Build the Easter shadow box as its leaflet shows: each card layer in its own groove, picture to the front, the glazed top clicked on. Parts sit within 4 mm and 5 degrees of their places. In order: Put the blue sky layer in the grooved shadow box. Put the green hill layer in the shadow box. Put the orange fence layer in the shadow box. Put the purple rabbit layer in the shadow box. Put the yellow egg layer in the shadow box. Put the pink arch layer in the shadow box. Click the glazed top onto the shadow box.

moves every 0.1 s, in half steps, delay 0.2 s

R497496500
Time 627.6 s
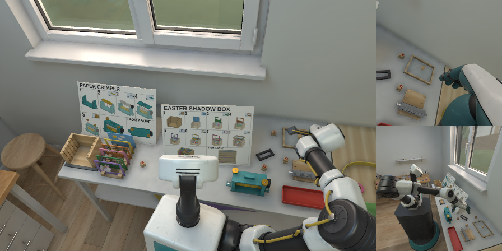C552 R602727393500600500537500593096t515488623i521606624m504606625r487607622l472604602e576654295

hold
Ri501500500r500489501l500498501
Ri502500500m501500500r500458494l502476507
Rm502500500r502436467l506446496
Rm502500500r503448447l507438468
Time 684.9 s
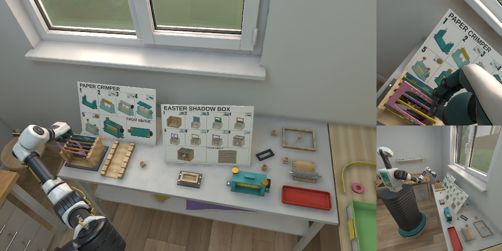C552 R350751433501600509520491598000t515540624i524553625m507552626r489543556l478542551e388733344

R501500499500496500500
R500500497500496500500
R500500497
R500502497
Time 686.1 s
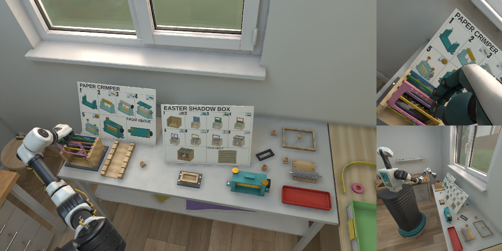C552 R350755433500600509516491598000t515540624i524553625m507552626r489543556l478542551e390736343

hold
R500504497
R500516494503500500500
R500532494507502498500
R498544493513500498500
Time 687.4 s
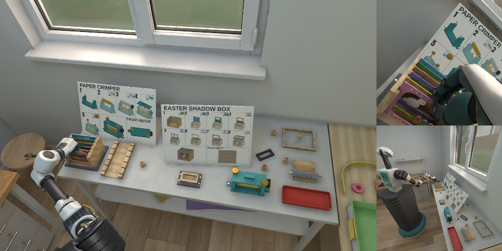C552 R350776433504596527516473595000t515540624i524553625m507552626r489543556l478542551e394746334

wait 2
R498496496t500507498i499497499m499496498
Rt500499500i500499500m500499500
R498490493t500498500i500502500m500502500
R498484490t500496500i500504500m500504500
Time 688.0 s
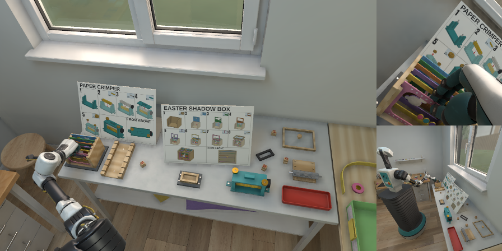C552 R350777433504596527516472595000t515539625i524553626m507552626r489543556l478542551e394746334

R498470490t500490500i500510500m500513500r500499502l500499501
R504454493t500482500i500521499m500522498r500498506l501497503
R521436489t500485500i499519499m499519498r500499504l501497504
R542428484501498499500i499510499m499509499r500499503l501500504
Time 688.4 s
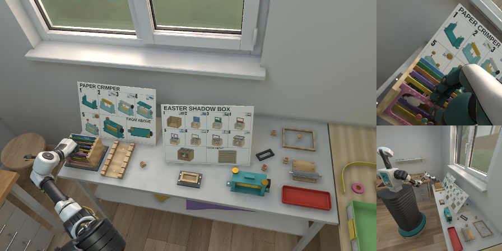C552 R350771432504596527516472595020t515530625i524564626m507565626r490541558l478541552e394746333

R569432476501494499500i500501500m499500500r500499505l501500503
R585438470501494499500
R591446467501494499500r500500504l500500502
R589446469501494499500i500499500l500500502
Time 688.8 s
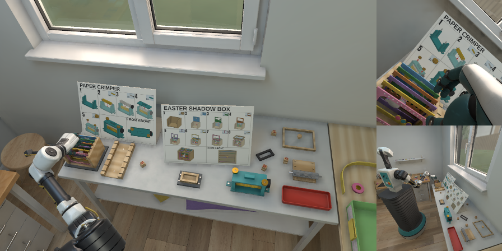C552 R362758428503596528513472595038t515520625i524574625m506574625r490540564l479540556e400751330

R587448469500494497500r500500501
R577454473499494499500r500500501l500500502
R559462478500496500500
R539474484
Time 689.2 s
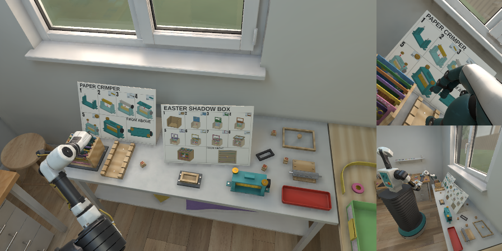C552 R380748422502596529508471595038t515520625i524573625m506573625r490540566l478540558e412756330

R519486491l501499501
hold
hold
hold
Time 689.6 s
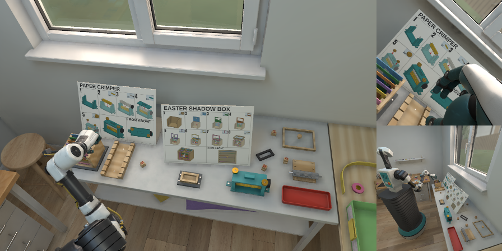C552 R385745420502596529508471595038t515520625i524573625m506573625r490540566l479539560e416757332

B500499499
B499496496
B497490492
R503496497 B496485487
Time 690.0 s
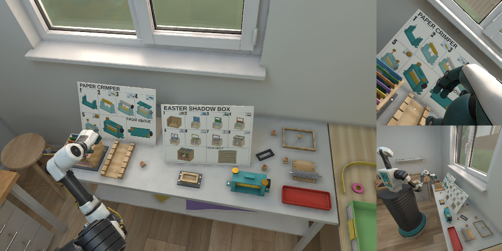C552 R386745420502596529508471595038t515520625i524573625m506573625r490540566l479539560e417757332

B495480482
R503496500500498500500 B494475478
B492470473
R501496499 B491467469
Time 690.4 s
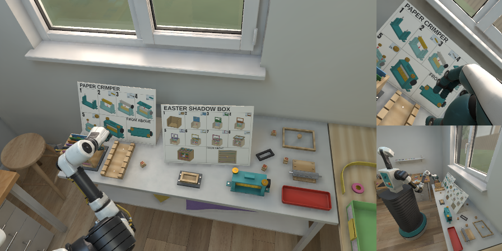C552 R401745425504596529512471595038t515520625i524573625m506573625r490540566l479539560e428757335

B490463466
B489459463
B487457461
B487454458
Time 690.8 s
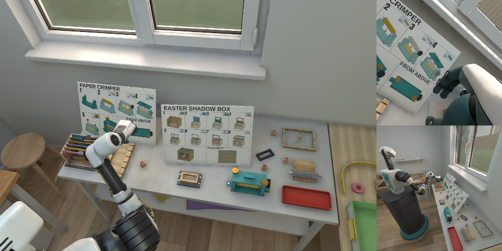C552 R432745432506596528521471593038t515520625i524573625m506573625r490540566l479539560e449757340

B486452456
B486451455
B485450455
B486449454
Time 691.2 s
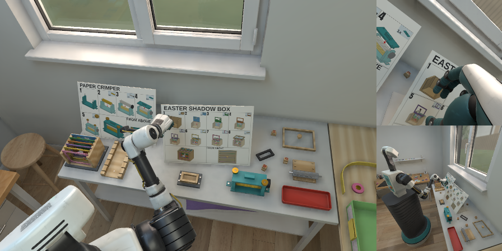C552 R472745437510596527533471590038t515520625i524573625m506573625r490540566l479539560e477757343

B486449454
B486450454
B486452456
B486453457
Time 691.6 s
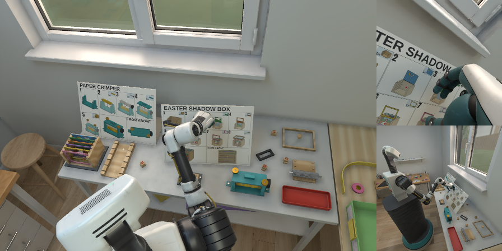C552 R515745436513596526545471585038t515520625i524573625m506573625r490540566l479539560e507757343

B487455459
B488457461
B489461465
B490465468
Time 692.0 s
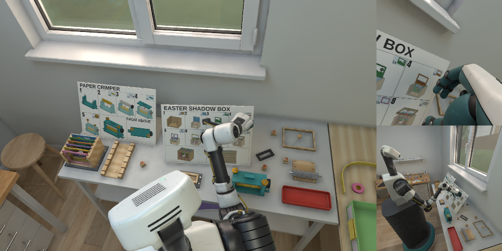C552 R553745430516596524555471578038t515520625i524573625m506573625r490540566l479539560e534757339

R494496497 B492468471
B493472475
B494477480
B495482484
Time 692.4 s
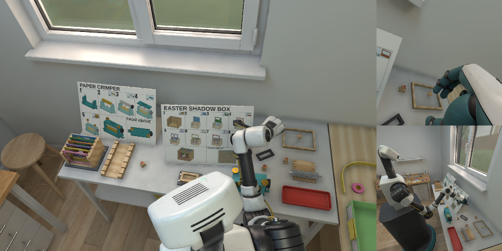C552 R579745424518596523561471573038t515520625i524573625m506573625r490540566l479539560e552757334

B497487488
B498493493
hold
hold
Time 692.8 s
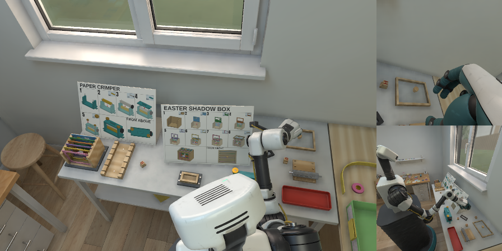C552 R590745420519596522564471571038t515520625i524573625m506573625r490540566l479539560e560757331

hold
hold
hold
hold
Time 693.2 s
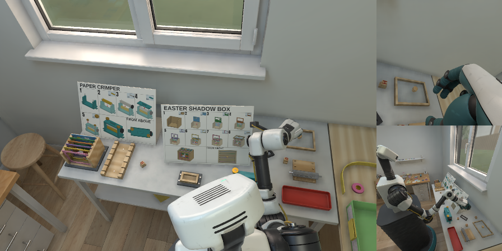C552 R590745420519596522564471571038t515520625i524573625m506573625r490540566l479539560e560757331

hold
hold
hold
R499504499e506508500
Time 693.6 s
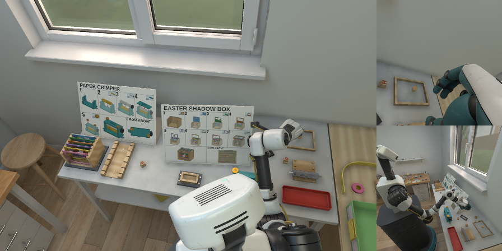C552 R590745420519596522564471571038t515520625i524573625m506573625r490540566l479539560e560757331

R499522499e504524501
R500540497e504542501
R499542499e504550504
R499532499e504544507
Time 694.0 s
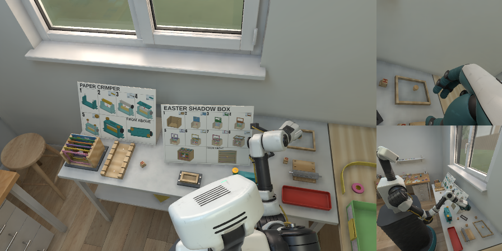C552 R590750420519596521564471571038t515520625i524573625m506573625r490540566l479539560e561762331

R497518497e502530507
R497500497
hold
hold
